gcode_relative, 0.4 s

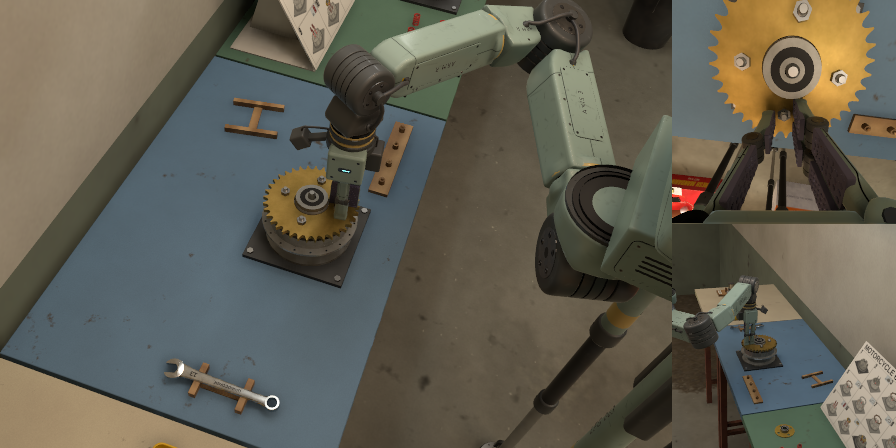R 576 -3 105, 0 -1 -100, 29 -96 1, 18. Base. Camera 337 621 903, 23 -57 -79, -89 -46 8

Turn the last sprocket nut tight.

G91 G1 X0.0 Y0.0 Z0.0 A0.0 B0.0 C-0.9 S6.4
